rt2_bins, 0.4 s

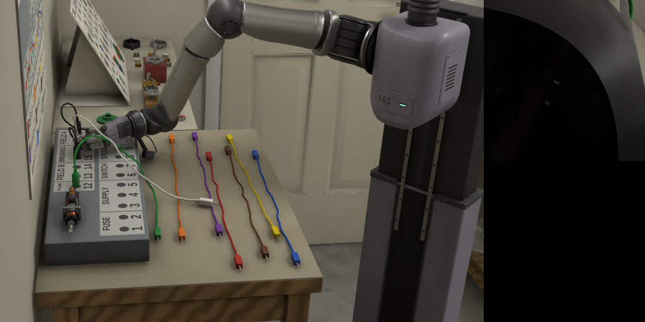R 512 -559 949, 56 -80 -23, 83 53 19, 6, tips 7 33 103, 19 50 105, 5 52 106, -8 36 47. Base. Camera 1588 752 1700, -71 -56 -42, -64 77 5

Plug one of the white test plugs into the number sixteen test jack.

0 131 129 136 125 125 129 255 128 128 128 128 128 128 128 128 128 128 128 128 128 128 128
